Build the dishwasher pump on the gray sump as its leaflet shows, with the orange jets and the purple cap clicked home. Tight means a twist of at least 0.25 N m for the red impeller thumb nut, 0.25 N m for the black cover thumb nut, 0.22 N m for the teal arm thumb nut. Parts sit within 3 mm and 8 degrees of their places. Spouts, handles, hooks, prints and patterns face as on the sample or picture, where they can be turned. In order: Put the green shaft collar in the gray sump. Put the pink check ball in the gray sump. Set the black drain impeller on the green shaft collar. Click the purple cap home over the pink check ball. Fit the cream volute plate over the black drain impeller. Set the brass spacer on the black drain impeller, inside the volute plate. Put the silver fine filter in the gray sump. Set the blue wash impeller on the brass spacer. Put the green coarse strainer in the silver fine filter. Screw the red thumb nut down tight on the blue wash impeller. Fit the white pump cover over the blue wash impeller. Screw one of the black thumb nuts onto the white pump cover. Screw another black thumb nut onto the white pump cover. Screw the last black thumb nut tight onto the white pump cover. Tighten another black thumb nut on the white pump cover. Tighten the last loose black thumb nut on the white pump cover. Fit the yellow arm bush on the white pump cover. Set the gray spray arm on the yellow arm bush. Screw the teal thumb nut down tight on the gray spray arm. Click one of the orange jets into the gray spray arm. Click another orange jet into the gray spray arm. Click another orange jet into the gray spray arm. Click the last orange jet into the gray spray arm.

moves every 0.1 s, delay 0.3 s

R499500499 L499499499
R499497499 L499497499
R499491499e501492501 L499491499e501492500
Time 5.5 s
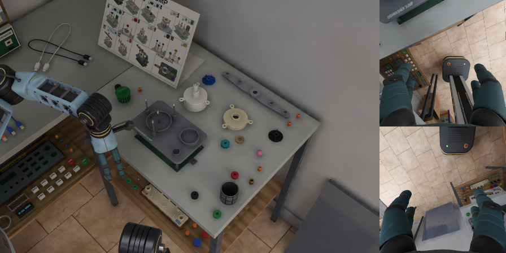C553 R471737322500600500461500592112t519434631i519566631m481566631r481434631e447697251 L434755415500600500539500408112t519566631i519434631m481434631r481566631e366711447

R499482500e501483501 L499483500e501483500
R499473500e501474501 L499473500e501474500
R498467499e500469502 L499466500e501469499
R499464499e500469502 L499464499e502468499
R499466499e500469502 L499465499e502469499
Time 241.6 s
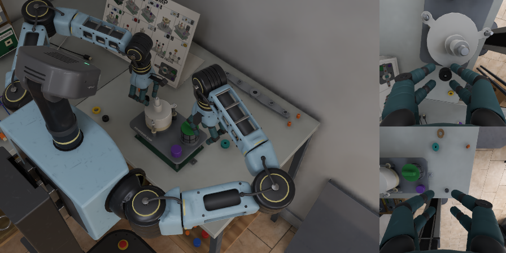C553 R507739425500600500573500432030t518477631i519523631m481523631r481477631e539703358 L459762481500600500448500415027t519522631i519479631m481479631r481521631e385695497

L474500502t499493499
L474501484t499490498
L489500476t499492498
L506499479t500499500
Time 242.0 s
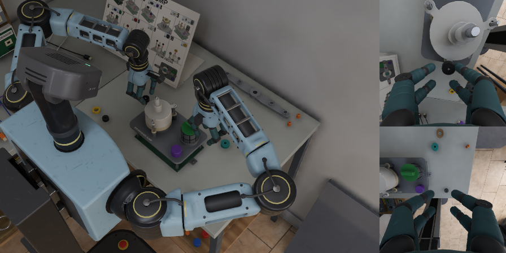C553 R507739424500600501573500431030t518477631i519523631m481523631r481477631e539703358 L454762484500600500448500415033t519528632i519479631m481479631r481521631e378696497

L516499481t500502501
L519500481
L523500497i500507498e525495501
L523500516i500511498
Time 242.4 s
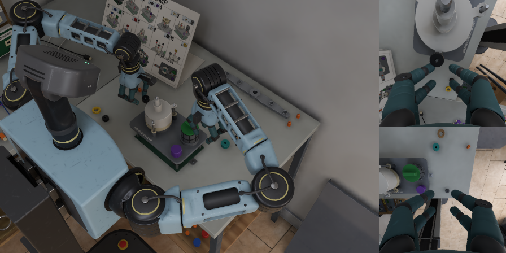C553 R507739426500600500573500432030t518477631i519523631m481523631r481477631e539703358 L450762479500600501448501415029t518519630i519474632m481479631r481521631e378696497

L510499523i500510498
L495500519i500503500
L484500517i500499500
L479500517t500497499
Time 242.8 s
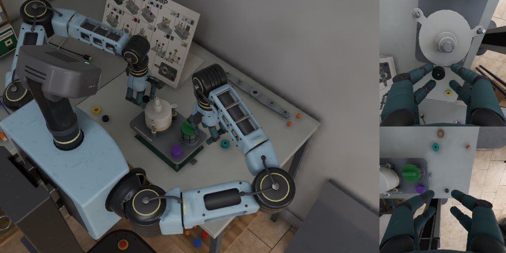C553 R507739425500600500573500432030t518477631i519523631m481523631r481477631e539703358 L457762479500600500448500415028t518523632i519479631m481479631r481521631e384695498

L475501502t499493498
L474501483t499490498
L488500476t500492498
L506499480t500499500
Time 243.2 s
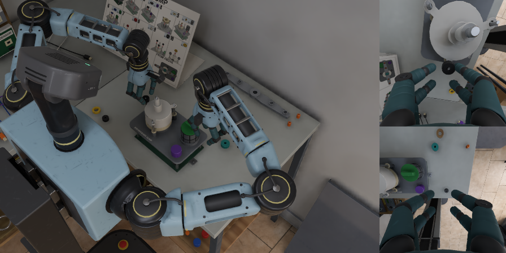C553 R507739424500600500573500431030t518477631i519523631m481523631r481477631e539703358 L454762484500600500448500415032t519528632i519479631m481479631r481521631e378696497

L516499482t500502500e522494502
L520499481t500502501e527492501
L523500497i500507499
L524499516i500511498
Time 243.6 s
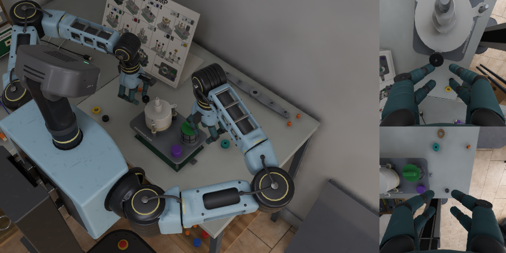C553 R507739426500600500573500432030t518477631i519523631m481523631r481477631e539703358 L449762480500600501448501415026t518519630i519476631m481479631r481521631e376696497

L511499522i500510498
L495500519i500502500
L484501517
L479500517i500498501
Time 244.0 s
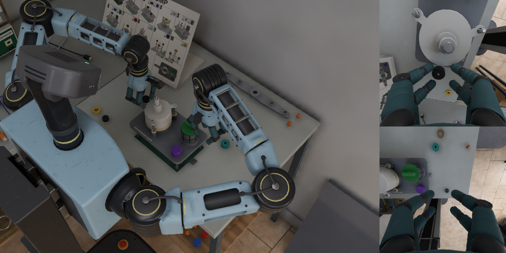C553 R507739425500600500573500432030t518477631i519523631m481523631r481477631e539703358 L457762479500600500448500415028t518523632i519479631m481479631r481521631e384695497

L474500502
L473500484t499491498
L487500478t499492498
L505500480t500498499
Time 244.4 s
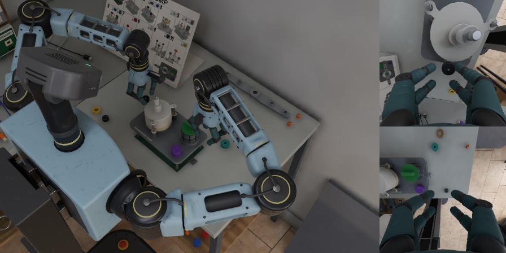C553 R508739424500600501573500431030t518477631i519523631m481523631r481477631e539703358 L454762483500600500448500415032t519528633i519480631m481479631r481521631e378696497

L516499482t500501500
L518500479e526493501
L513499482i500506498e517495501
L506499490i500511497e508497500
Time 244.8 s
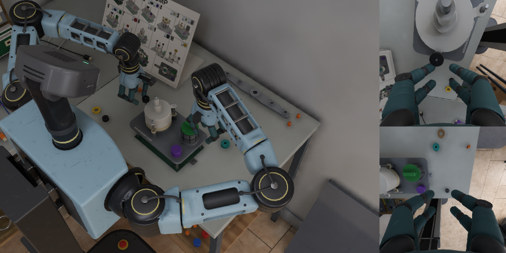C553 R507739426500600500573500432030t518477631i519523631m481523631r481477631e539703358 L450762479500600501448501414028t518519630i519475632m481479631r481521631e378696497

L496499501i500513497e496501500
L489500508i500513497
L484500510i500514497
L483500510i500516497
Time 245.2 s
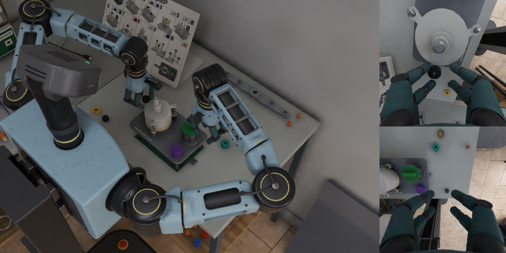C553 R508739425500600500573500431030t518477631i519523631m481523631r481477631e539703358 L454762475500600500448500415033t518521631i519471632m481479631r481521631e382695497

L491500518i500517496
L503500525i500518496
L511500519i500517495
L516499507i500507498
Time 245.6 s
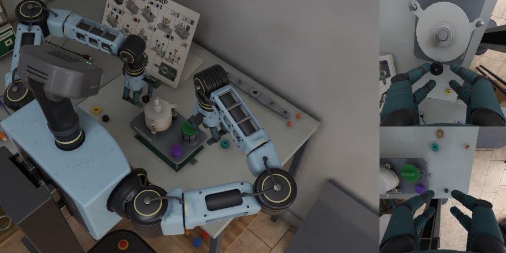C553 R508739425500600500573500431030t518477631i519523631m481523631r481477631e539702358 L452762479500600500448501415032t518521631i519472632m481479631r481521631e377696497

L517500497i500495502
L517500492i500491503
L507500483t501494499i500491502
L495500475t501491499i500495501
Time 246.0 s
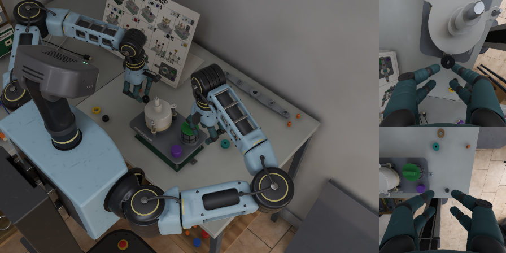C553 R507739425500600500573500432030t518477631i519523631m481523631r481477631e539703358 L453762484500600500448500415020t518525632i519488628m481479631r481521631e380696497

L486500480t501492499
L483500491t501496499e487497498
L481500500t500499500e484499498
L481500504t500502500
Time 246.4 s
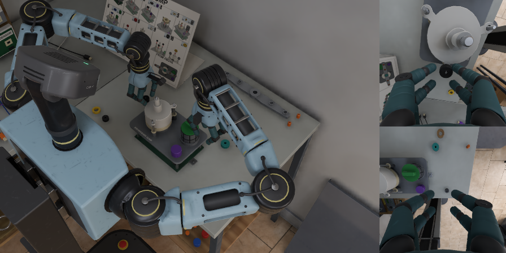C553 R508739425500600500573500431030t518477631i519523631m481523631r481477631e539703358 L456762478500600500447500415024t519520631i519480631m481479631r481521631e382696498

L488500509t500503501i500508499
L498500512t500504500m500499500r500502500
L507500508t500503500i500510498
L513500501i500507498
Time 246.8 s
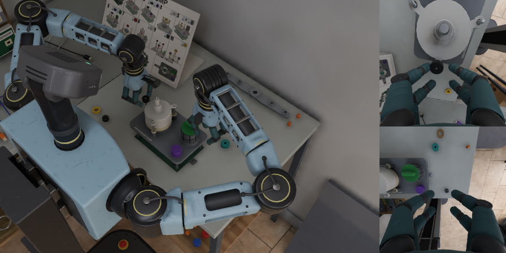C553 R508739425500600500573500431030t518477631i519523631m481523631r481477631e539703358 L451762478501600500448501415032t519519631i519471632m481479631r481521631e376695497

L511500497i500500499m500499500
Li500498500
Li500497501
hold
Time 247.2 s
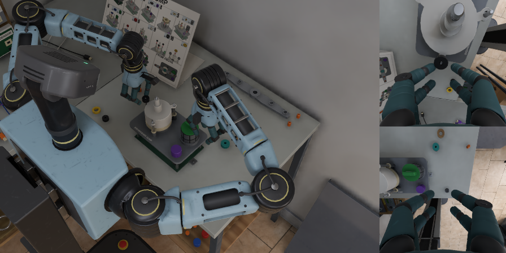C553 R507739425500600500573500432030t518477631i519523631m481523631r481477631e539703358 L453762481500600500448500415026t519523631i519480630m481478631r481523631e379695497

L499499499
hold
R503498496 L499495499500499500500
R508495491 L497487499500496500500
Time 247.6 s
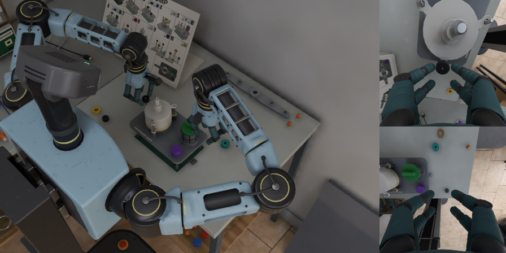C553 R507739425500600500573500432030t518477631i519523631m481523631r481477631e539703358 L454762480500600500448500415029t519523631i519477631m481477631r481523631e380695497

R513495487 L491484499501488501500t500502500i500498500m500498500r500502500
R515499484 L484487499501478502500
R513503486 L478498498501469503500
L474510499501463504500
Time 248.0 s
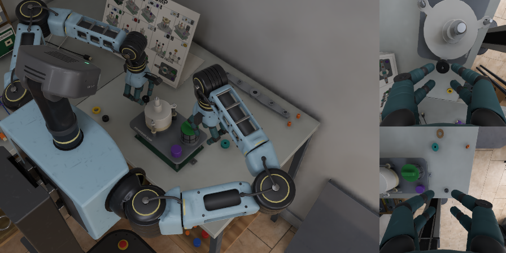C553 R509738424500600500573500431030t518477631i519523631m481523631r481477631e539702356 L453760480500600500450500414029t519523631i519477631m481477631r481523631e379694497

L471520499500460504500e481507498
L470526500500458504500e482507497
L470528500500458504500e481509497
L470528499500457504500
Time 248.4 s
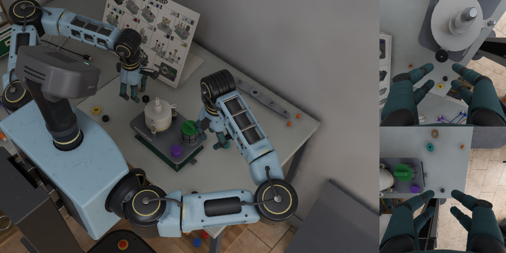C553 R512739420500600501573500432030t518477631i519523631m481523631r481477631e540703351 L447760480497600501480500402033t519525631i519475631m481475631r481525631e373696497

L469528499499457504500
L470528499499457504500
L470529499498458504500
L470529499498458503500
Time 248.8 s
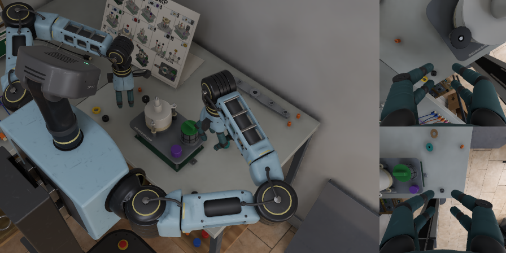C553 R513739420500600500573500431030t518477631i519523631m481523631r481477631e540703351 L437769481493600498526500404033t519525631i519475631m481475631r481525631e366699495

L469530500497458503500
L469529500497457502500
L470528500497459502500
L473525499497462502500
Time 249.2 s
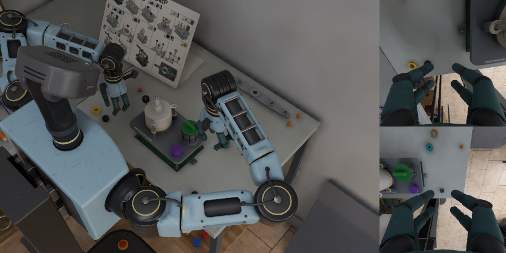C553 R513739420500600500573500431030t518477631i519523631m481523631r481477631e540703351 L428778480491599492567500426033t519525631i519475631m481475631r481525631e358704493

L477521499498468502500
R500500498 L482516499498476502500
L488511499499484501500
hold
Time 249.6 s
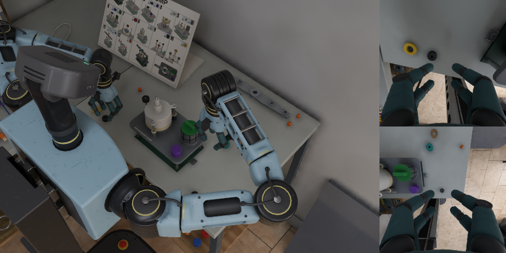C553 R512739420500600500573500431030t518477631i519523631m481523631r481477631e540703351 L419787481495599485592499462033t519525631i519475631m481475631r481525631e348708488

hold
hold
hold
hold
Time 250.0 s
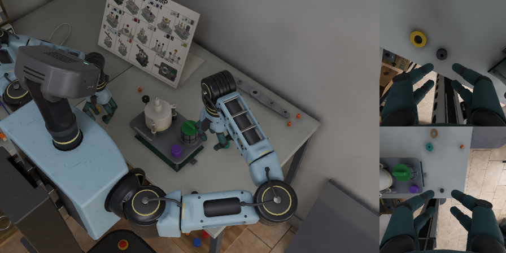C553 R512739420500600500573500431030t518477631i519523631m481523631r481477631e540703351 L415791481496598483598500479033t519525631i519475631m481475631r481525631e345709486

hold
hold
R500499498
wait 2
R500500499
R500500499
hold
L500501499
L501506502
L501513505
L501517505
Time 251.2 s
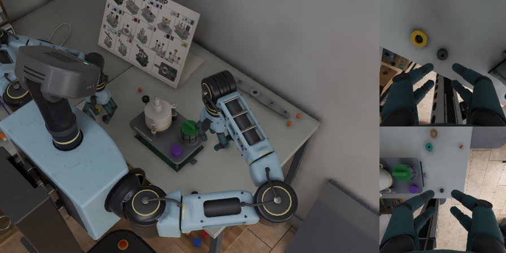C553 R513739420500600500573500431030t518477631i519523631m481523631r481477631e540703351 L415791481496598483598500479033t519525631i519475631m481475631r481525631e346709486

L500519504
L499518501
L499515500
L499510499
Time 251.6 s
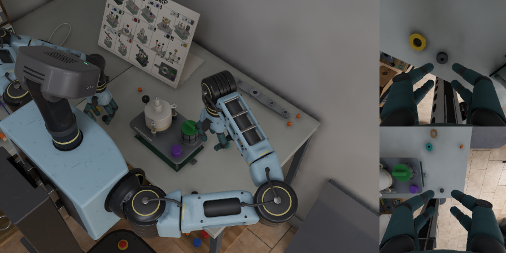C553 R513739420500600500573500431030t518477631i519523631m481523631r481477631e540703351 L416795482496598483598500479033t519525631i519475631m481475631r481525631e348710487

L500505499
hold
Lt500495500i500505500m500506500r500494500
Lt500496500i500503500m500503500r500497500
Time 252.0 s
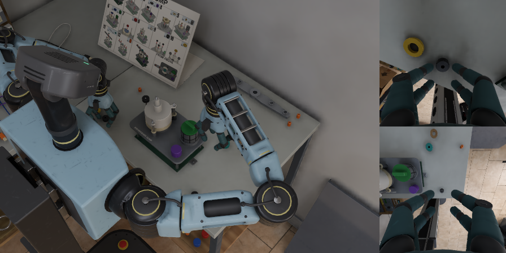C553 R513739420500600500573500432030t518477631i519523631m481523631r481477631e540703351 L415799482496598483598500479033t519525631i519475631m481475631r481525631e349710488

Lt500496499i500508498m500507498r500494498
Lt500493498i500514496m500511497r500489497
Lt500492498i500515496m500513496r500487496
Lt500494499i500509498m500508498r500492498
